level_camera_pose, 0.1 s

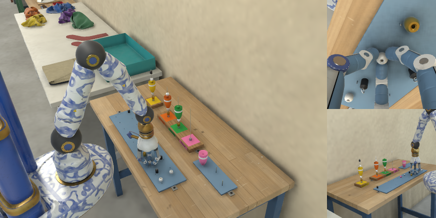R -110 956 991, 0 100 0, 86 0 50, 12, tips 0 -13 147, 13 7 147, -13 8 147. Base. Camera 979, -3 57 82, 100 5 0
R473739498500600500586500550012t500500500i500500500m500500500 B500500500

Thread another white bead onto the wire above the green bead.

R473739498500600500586500550000t500509494i488493492m512493492
